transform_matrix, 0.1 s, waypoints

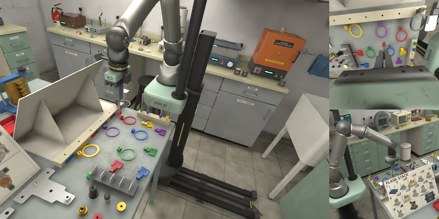R 124 467 201, 0 0 -100, 0 -100 0, 4. Base. Camera -189 986 591, 18 -79 -58, -94 -32 14
matrix: 1.000 0.001 -0.003 0.124 0.001 -1.000 -0.004 0.467 -0.003 0.004 -1.000 0.201; gripper: 0.004
base: 0.000 0.000 0.000

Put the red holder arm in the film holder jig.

matrix: 1.000 0.000 0.000 0.221 0.000 -1.000 0.000 0.537 0.000 0.000 -1.000 0.162; gripper: 0.000
